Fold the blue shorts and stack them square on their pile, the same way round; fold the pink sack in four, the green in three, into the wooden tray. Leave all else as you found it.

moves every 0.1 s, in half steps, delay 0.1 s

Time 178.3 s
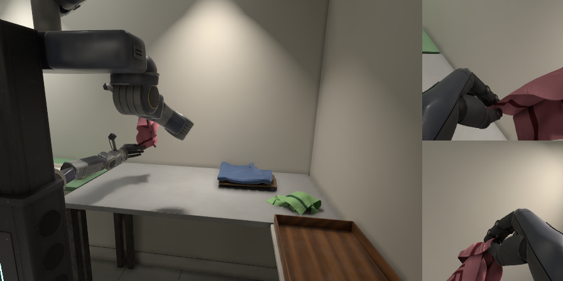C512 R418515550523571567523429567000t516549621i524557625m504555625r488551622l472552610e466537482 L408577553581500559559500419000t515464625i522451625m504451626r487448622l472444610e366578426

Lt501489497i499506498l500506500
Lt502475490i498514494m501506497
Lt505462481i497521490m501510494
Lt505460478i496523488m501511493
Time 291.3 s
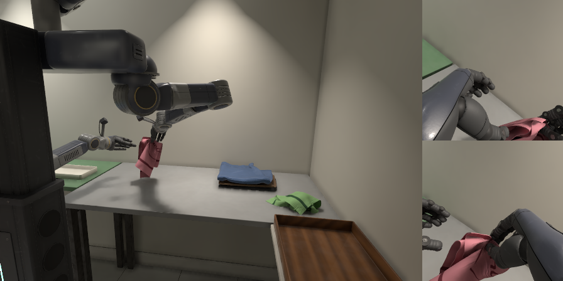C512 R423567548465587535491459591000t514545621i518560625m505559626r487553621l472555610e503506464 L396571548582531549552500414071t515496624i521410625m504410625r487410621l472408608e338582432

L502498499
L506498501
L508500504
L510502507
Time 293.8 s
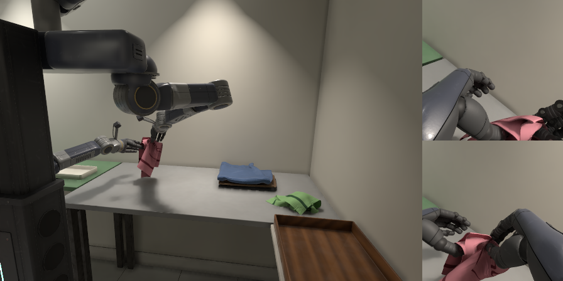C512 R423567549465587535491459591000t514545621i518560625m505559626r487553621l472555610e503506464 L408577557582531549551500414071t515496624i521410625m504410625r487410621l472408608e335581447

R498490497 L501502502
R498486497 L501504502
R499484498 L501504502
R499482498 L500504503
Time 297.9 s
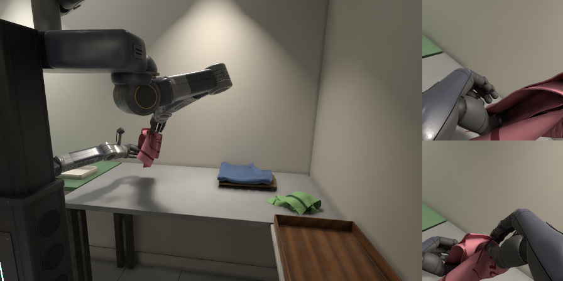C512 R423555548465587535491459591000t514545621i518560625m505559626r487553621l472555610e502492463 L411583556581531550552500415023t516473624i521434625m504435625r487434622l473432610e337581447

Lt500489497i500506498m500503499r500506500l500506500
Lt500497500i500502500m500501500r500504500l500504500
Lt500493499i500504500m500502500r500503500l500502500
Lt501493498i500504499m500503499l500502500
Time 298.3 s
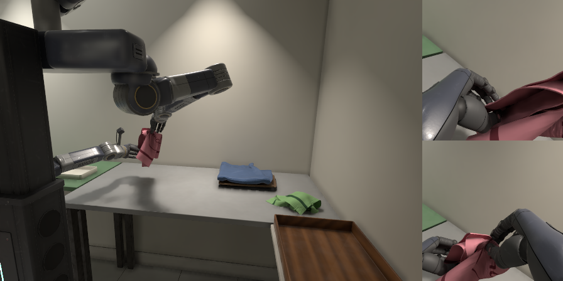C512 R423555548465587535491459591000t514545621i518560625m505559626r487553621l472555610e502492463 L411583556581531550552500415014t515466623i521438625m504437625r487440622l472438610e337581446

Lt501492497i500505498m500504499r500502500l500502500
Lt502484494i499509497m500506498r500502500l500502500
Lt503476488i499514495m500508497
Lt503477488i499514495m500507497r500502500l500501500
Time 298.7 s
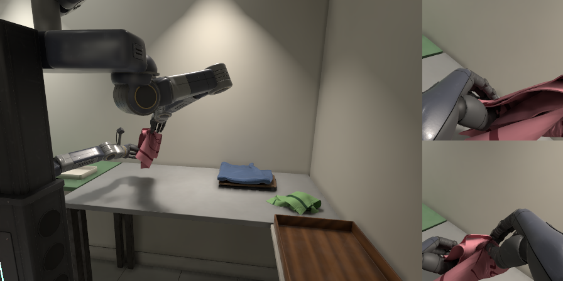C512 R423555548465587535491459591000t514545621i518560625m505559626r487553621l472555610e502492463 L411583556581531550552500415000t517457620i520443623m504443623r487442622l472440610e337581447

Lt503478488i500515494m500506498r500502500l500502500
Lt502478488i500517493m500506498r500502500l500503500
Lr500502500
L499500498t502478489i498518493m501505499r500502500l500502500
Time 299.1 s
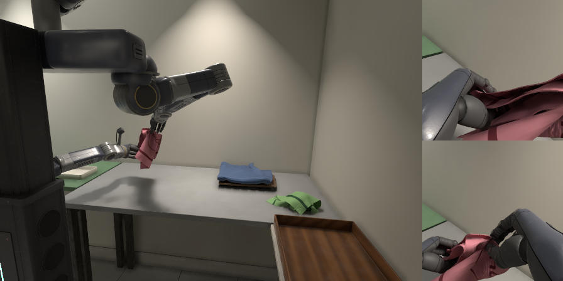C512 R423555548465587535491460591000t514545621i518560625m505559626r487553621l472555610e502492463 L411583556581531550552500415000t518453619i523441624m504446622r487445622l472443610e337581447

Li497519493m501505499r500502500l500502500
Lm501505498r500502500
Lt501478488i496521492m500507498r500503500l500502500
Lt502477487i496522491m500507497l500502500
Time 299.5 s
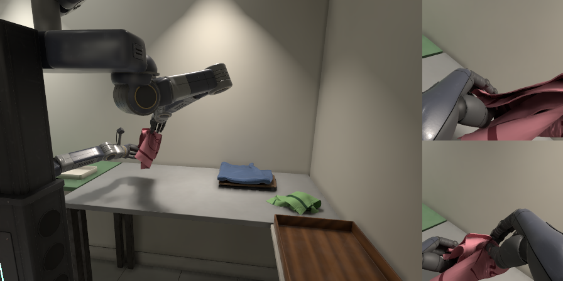C512 R423555548465587535491459591000t514545621i518560625m505559626r487553621l472555610e502492463 L411583556581531550552500415000t518453620i522441626m504447623r487447622l472445610e337581447

Lt502477487r500502500
Lt503476487i499523490m501507497l501502500
Lr500501500
hold
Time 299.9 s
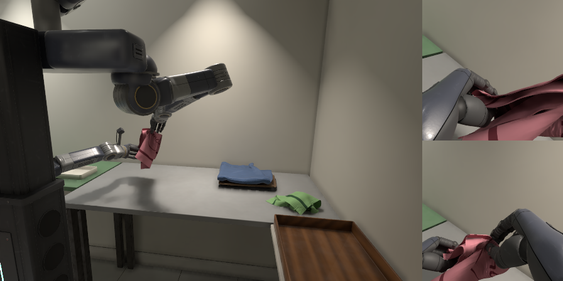C512 R423555548465587535491459591000t514545621i518560625m505559626r487553621l472555610e502492463 L411583556581531550552500415000t519452620i523440626m504449623r487449622l473447610e337581447

Li497524490r500501500
Lt501476486m501506497l500501500
hold
Li500525489r500501500
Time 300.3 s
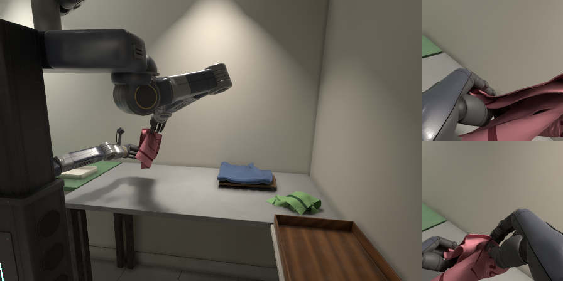C512 R423555548465587535491460591000t514545621i518560625m505559626r487553621l472555610e502492463 L411583556581530550552500415000t517452620i519440626m504450623r487450622l473448610e337581447

hold
Lm500506497
hold
hold
hold
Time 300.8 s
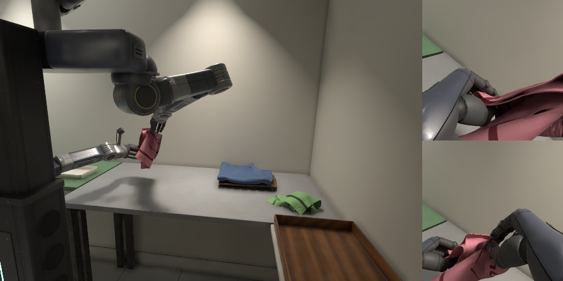C512 R423555548465587535491459591000t514545621i518560625m505559626r487553621l472555610e502492463 L411583556581531550552500415000t519452620i522440626m504452623r487451622l473449610e337581447

hold
R498498494 L496494498503502500500
R499496488502500499500 L494488499507504502500
R499492486503500498500 L491480501508506504500
R497492482505500496500 L490474500511508505500
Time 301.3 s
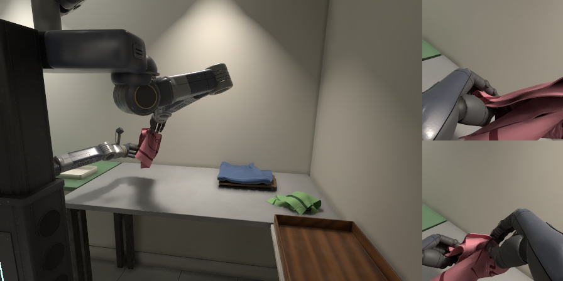C512 R423554547466587536490459590000t514545621i518560625m505559626r487553621l472555610e503493462 L410581557582530549550504413000t519452620i522440626m504452623r487451622l473449610e336581446

R496490478506500495500 L486468501515508507500
R497490475506500495500 L484464502518510507500
R497490475506502495500 L484462502518512507500
R498490477508502497500 L487462502518512507500
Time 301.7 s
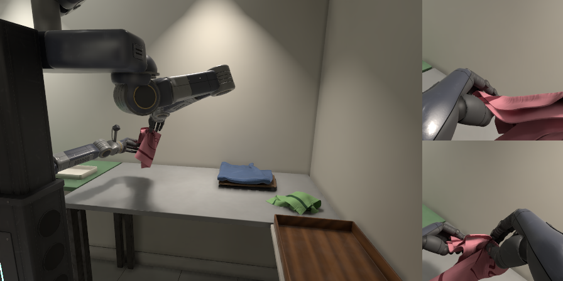C512 R423552542469586540489455588000t514545621i518560625m505559626r487553621l472555610e505494460 L407574557584529546543517411000t519452620i522440626m504452623r487451622l473449610e333581446

R498490477508500497500e504504492 L487462502518510507500
R496492478505500496500e507500492 L488462501518510507500
R497492480505500496500e505506494 L490460500519510509500
R496490481508500497500e504510495 L492462499519510509500
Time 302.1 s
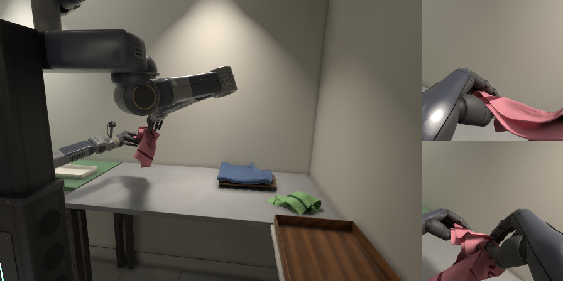C512 R423550538471584545488450586000t514545621i518560625m505559626r487553621l472555610e507496458 L405565558586528543533533412000t519452620i522440626m504452622r487451622l473449610e327579450

R496492481509500499500e505512494 L494464499516510508500
R498492484507500500500e505514494 L496460501515510507500
R497494485506500498500 L496460498518512507500
R497494485508500497500 L498462494518512507500
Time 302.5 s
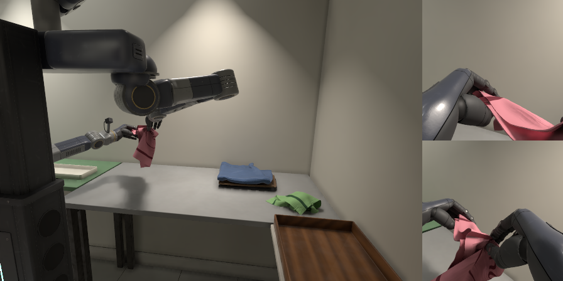C512 R422549535472582549488446583000t514546621i518560625m505559626r487553621l472555610e508498457 L404557558587528540525544414000t519452620i522440626m504452622r487451622l473449610e318575456

R497494485509500499500 L498462494516510508500
R497492485507500500500 L498460494516510508500
R497492485507500500500 L499462491516510505500
R498494487507500500500 L497460490516510505500
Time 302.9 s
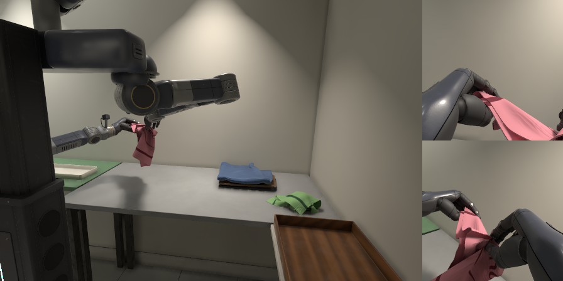C512 R421547532473579555487441579000t514546621i518560625m505559626r487553621l472555610e509502455 L404548556589529536515557419000t519452620i522440626m504452622r487451622l473449610e311570462

R496494488507500500500 L497460490516510508500t501476486
R496494488509500499500 L497460490516510508500
R497496490509498499500 L495460489516508505500
R496496491506498498500 L496460488516508505500
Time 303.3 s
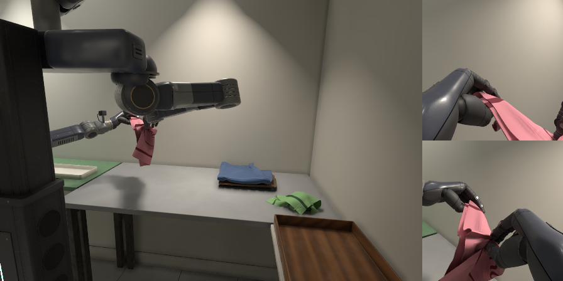C512 R421546531473576559486436576000t514546621i518560625m505559626r487553621l472555610e510506454 L404541554589529534507566425000t519452620i522440626m504452622r487451622l473449610e305564466

R497496492506500498500 L496464488514508505500
R497496492506500498500i502478491 L496470491511508505500
R498498494504500499500 L495478494508506504500
L496482495
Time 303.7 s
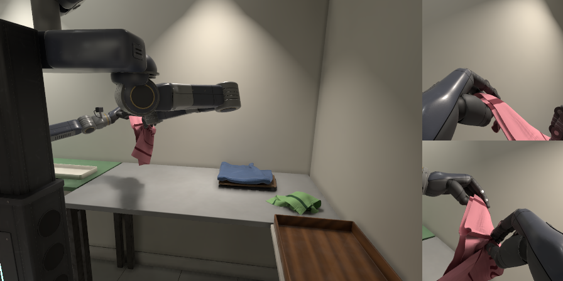C512 R420545530473574562485433573000t514546621i517561625m505559626r487553621l472555610e510508454 L404535552590531531500572431000t519452620i522440626m504452622r487451622l473449610e300558470

L498488497503500500500
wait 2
L496498501
hold
R499498498500500500500
hold
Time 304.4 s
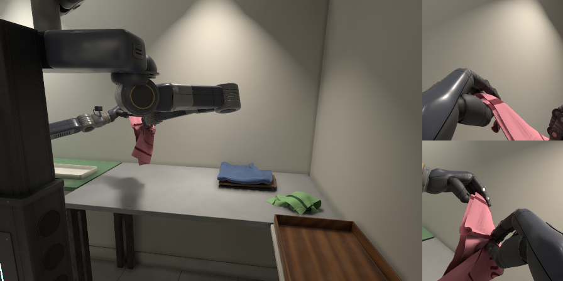C512 R420545530473573562485433573000t514546621i517561625m505559626r487553621l472555610e510509454 L404534552590531531499573432000t519452620i522440626m504452622r487451622l473449610e300558470

R500500497
hold
hold
Rt505522488i503479492m500490495r500501501l500501500
Rt503505497i503490496m500499498r500508501l500507500
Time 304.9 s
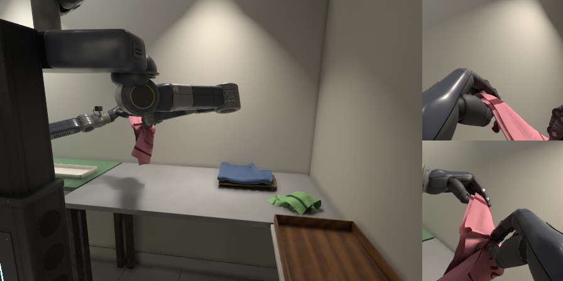C512 R420545530473573562485433573000t514546621i517561626m505559626r487553621l472555610e510509454 L404534552590531531499573432000t519452620i522440626m504452622r487451622l473449610e300558470

Rt501484502i502505499m499508499r500514500l499515500
Rt499477504i500511500m499511500r501512499l500514500
Rt499476503i501512500m500511500r501509499
Rt499488501i501507500m500505500r500507500l501506499
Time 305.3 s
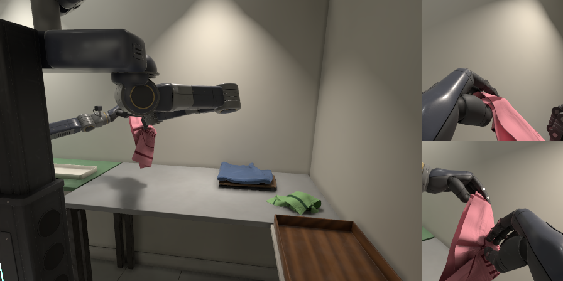C512 R420546530473574562485433573025t515528624i521568625m504568625r488566621l472569610e511509454 L403534552590530532499573432000t519452620i522440626m504452622r487451622l473449610e300558470

Rt500497500
hold
Ri500499500l500501500
hold
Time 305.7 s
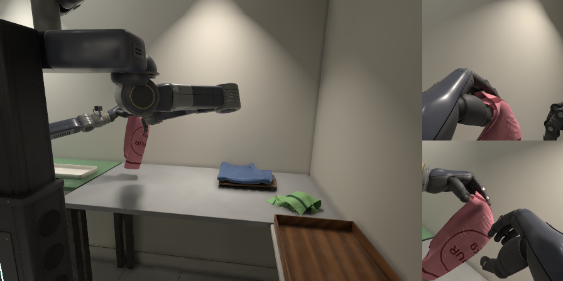C512 R420545530473574562485433573035t515522624i521572625m504571625r487572621l472574609e510509454 L403534552590530532499573432000t519452620i522440626m504452622r487451622l473449610e300558470

hold
hold
R503498490i500501500m500501500l500501500
R507498482t500498500i500503500m500503500r500502500l500502500
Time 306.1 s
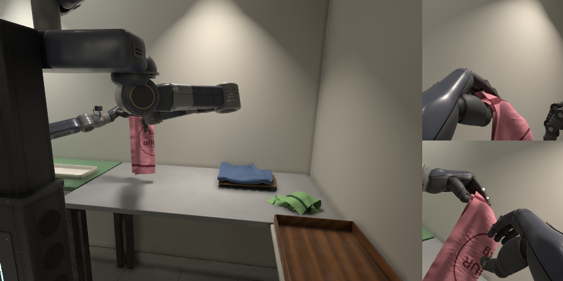C512 R420545530473574562485433573034t515522624i521571625m504571625r487572621l472574609e511509453 L403534552590530532499573432000t519452620i522440626m504452622r487451622l473449610e300558470

R509496476l500502500
R510494473t500496500i500504500m500504500r500504500l500504500
R511494467
R512496466t500497500i500503500m500503500r500503500l500503500e513496471
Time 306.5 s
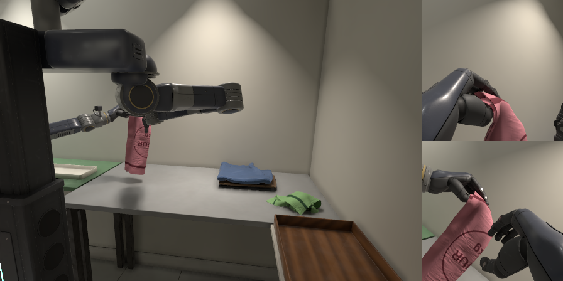C512 R422545525473574562485433573041t515519624i521575625m504575625r487575622l472577609e513509448 L403534552590530532499573432000t519452620i522440626m504452622r487451622l473449610e300558470

R512500469t500498500r500502500e511492475
R512504472e511494477
R511510477499500498500e506502478
R510516480496498498500e508504477
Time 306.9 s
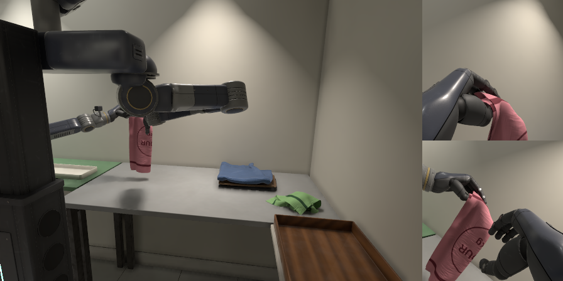C512 R426546518474574562485433573046t515517624i521577625m504578625r487578621l472579609e516508442 L403534552590530532499573432000t519452620i522440626m504452622r487451622l473449610e299558470

R509524479495498496500
R509530481494498495500
R507538485492496496500
R508544487492496496500
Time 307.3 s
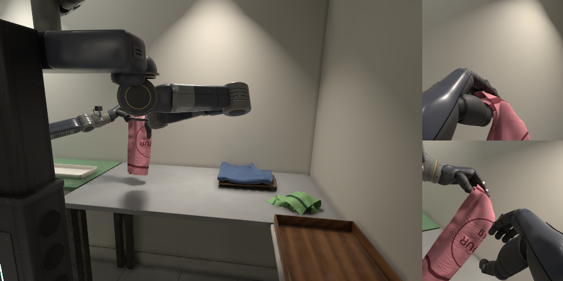C512 R428553515475578558482437576046t515517624i521577625m504578625r487578621l472579609e517510438 L403534552590530532499573432000t519452620i522440626m504452622r487451622l473449610e300558470

R506542491492496496500e500504497
R504536495494496495500
R502528496495498496500
R500520497496498498500
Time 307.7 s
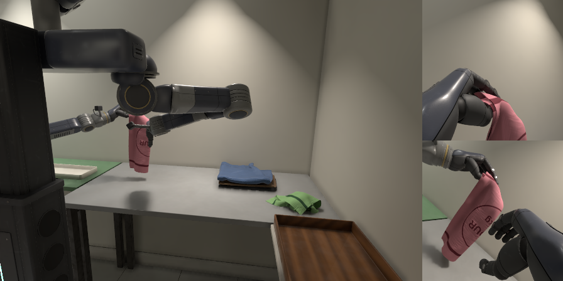C512 R429560513476581554478441578046t515517624i521577625m504578625r487578621l472579609e517512437 L403534552590530532499573432000t519452620i522440626m504452622r487451622l473449610e300558470

R500510497
hold
hold
R499498498
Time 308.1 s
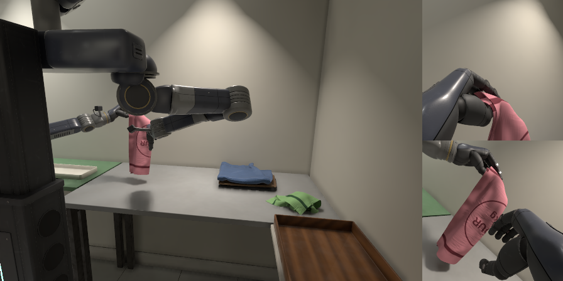C512 R429562513476581553477442579046t515517624i521577625m504578625r487578621l472579609e517512437 L403534552590530532499573432000t519452620i522440626m504452622r487451622l473449610e300558470

hold
hold
hold
hold
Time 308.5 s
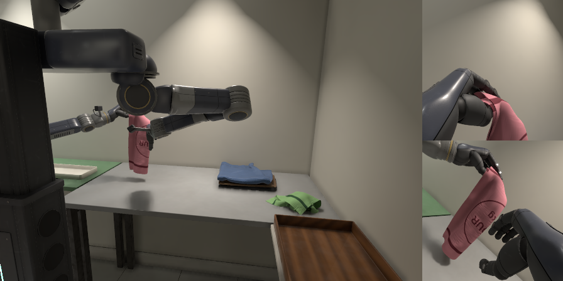C512 R429562513476582553477443579046t515517624i521577625m504578625r487578621l472579609e517512437 L403534552590530532499573432000t519452620i522440626m504452622r487451622l473449610e300558470

hold
hold
hold
hold
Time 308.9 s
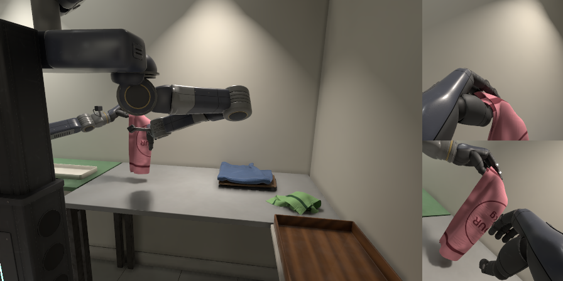C512 R429562513476582553477443579046t515517624i521577625m504578625r487578621l472579609e517512437 L403534552590530532499573432000t519452620i522440626m504452622r487451622l473449610e300558470

hold
hold
hold
hold
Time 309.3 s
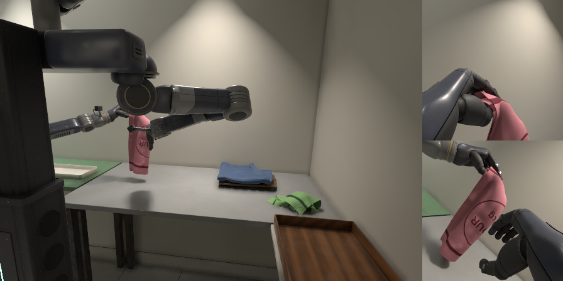C512 R429562513476582553477443579046t515517624i521577625m504578625r487578621l472579609e517512437 L403534552590530532499573432000t519452620i522440626m504452622r487451622l473449610e300558470

hold
hold
hold
hold
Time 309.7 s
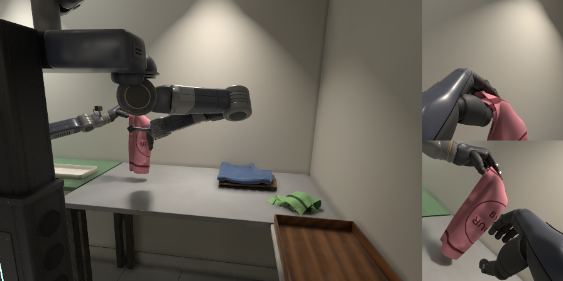C512 R429562513476582553477443579046t515517624i521577625m504578625r487578621l472579609e517512437 L403534552590530532499573432000t519452620i522440626m504452622r487451622l473449610e300558470

hold
hold
hold
hold
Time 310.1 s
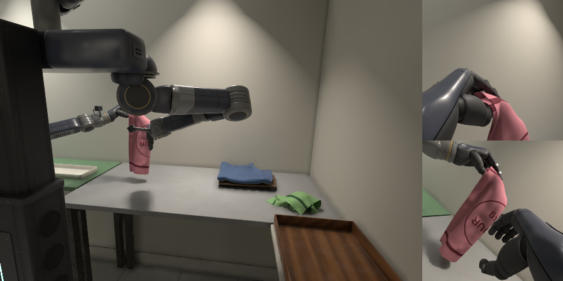C512 R429562513476582553477443579046t515517624i521577625m504578625r487578621l472579609e517512437 L403534552590530532499573432000t519452620i522440626m504452622r487451622l473449610e300558470

hold
hold
hold
hold
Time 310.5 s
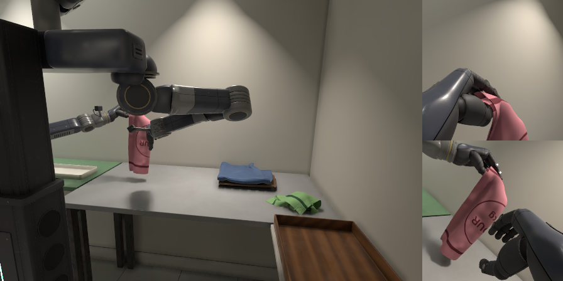C512 R429562513476582553477443579046t515517624i521577625m504578625r487578621l472579609e517512437 L403534552590530532499573432000t519452620i522440626m504452622r487451622l473449610e300558470

hold
hold
hold
hold
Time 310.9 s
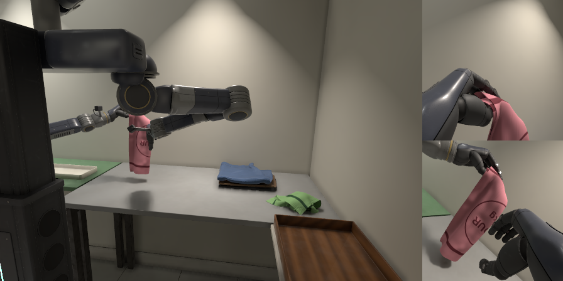C512 R429562513476582553477443579046t515517624i521577625m504578625r487578621l472579609e517512437 L403534552590530532499573432000t519452620i522440626m504452622r487451622l473449610e300558470

hold
hold
hold
hold
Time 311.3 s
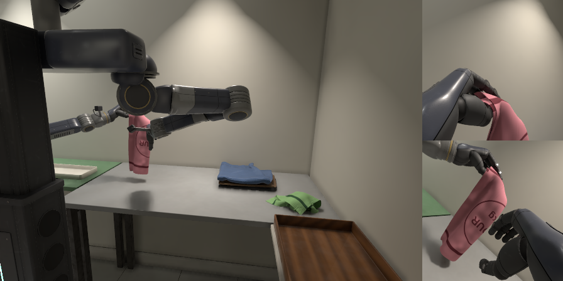C512 R429562513476582553477443579046t515517624i521577625m504578625r487578621l472579609e517512437 L403534552590530532499573432000t519452620i522440626m504452622r487451622l473449610e300558470

hold
hold
hold
hold
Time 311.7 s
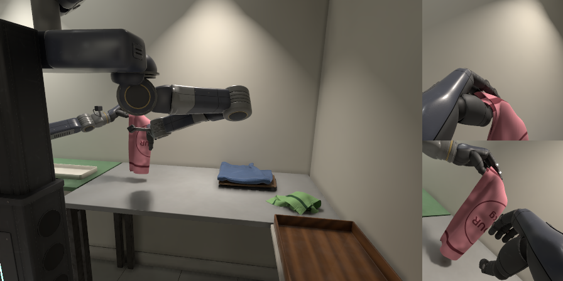C512 R429562513476582553477443579046t515517624i521577625m504578625r487578621l472579609e517512437 L403534552590530532499573432000t519452620i522440626m504452622r487451622l473449610e300558470

hold
hold
hold
hold
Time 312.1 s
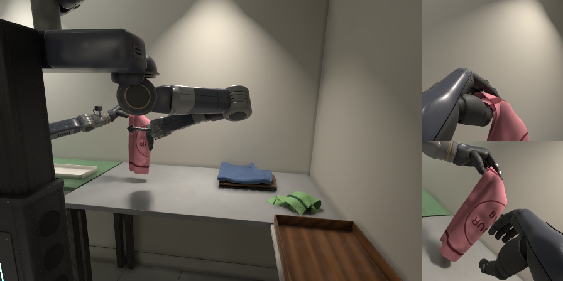C512 R429562513476582553477443579046t515517624i521577625m504578625r487578621l472579609e517512437 L403534552590530532499573432000t519452620i522440626m504452622r487451622l473449610e300558470

hold
hold
hold
hold
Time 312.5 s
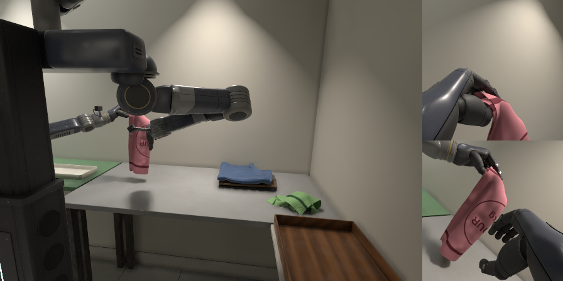C512 R429562513476582553477443579046t515517624i521577625m504578625r487578621l472579609e517512437 L403534552590530532499573432000t519452620i522440626m504452622r487451622l473449610e300558470

hold
hold
hold
R497504500500502500500 L499502498
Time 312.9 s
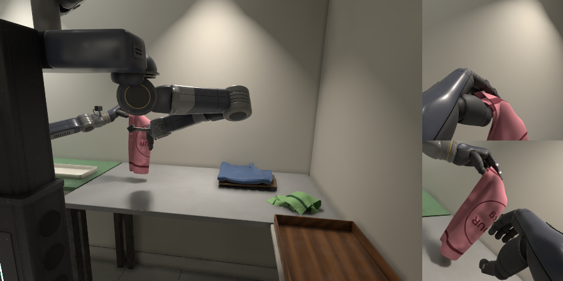C512 R429562513476582553477443579046t515517624i521577625m504578625r487578621l472579609e517512437 L403534552590530532499573432000t519452620i522440626m504452622r487451622l473449610e300558470

R493510500499504498500 L500508500
R490514503499506498500 L501514504
R486518505497506500500 L502518506498502501500
R485524506496508498500 L501524509
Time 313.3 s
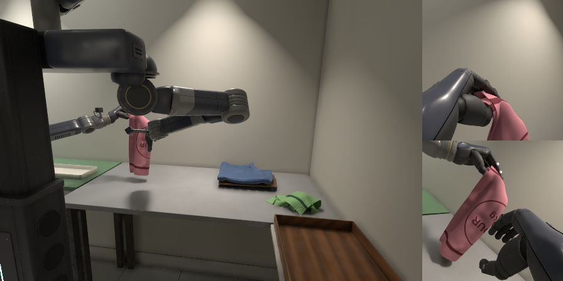C512 R427566514479583552480444581046t515517624i521577625m504578625r487578621l472579609e515516442 L404538553590531531498572431000t519452620i522440626m504452622r487451622l473449610e300558470

R483530507496510498500e476530545 L503526510497500500500
R480530507496512498500 L501528512
R480528507496512498500 L502528513498500501500
R482526506496510498500 L503526515498500501500
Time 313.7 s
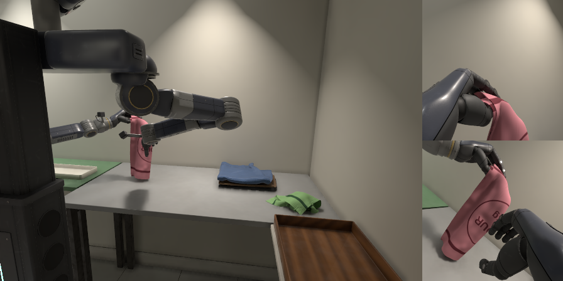C512 R423572516484584551486447583046t515517624i521577625m504578625r487578621l472579609e510523451 L404543556590532530499571430000t519452620i522440626m504452622r487451622l473449610e303560470

R482526506496510498500 L505526516498500501500
R483526507495512496500 L506526518498500501500
R483524507495512496500e469526535 L504524522497500500500
R482524506496510498500e468524531 L504524522497500500500
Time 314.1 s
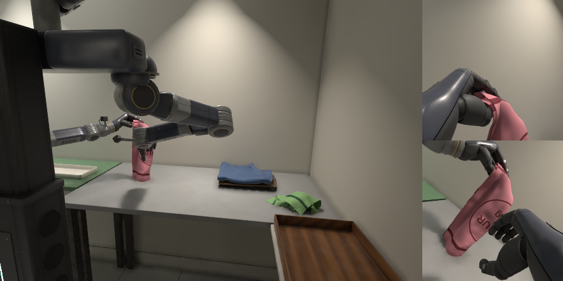C512 R420578518490587549492450586046t515517624i521577625m504578625r487578621l472579609e504530458 L406549561590532530498570429000t519452620i522440626m504452622r487451622l473449610e306561472

R482524506494510499500 L505524524498500501500
R483522507493510498500 L505524524498500501500
R485522506495510496500 L503524525497500502500
R485522506496510498500 L504524526
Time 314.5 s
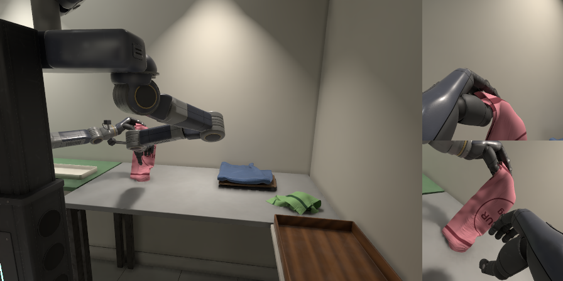C512 R417584520495589546498454589046t515517624i521577625m504578625r487578621l472579609e497536463 L406555567590534529497569427000t519452620i522440626m504452622r487451622l473449610e309560475

R485522506494508499500 L506522525497500500500
R486522508494508499500 L505524524
R486520508496508498500 L504524522498500501500
R486522508496506498500 L504524522
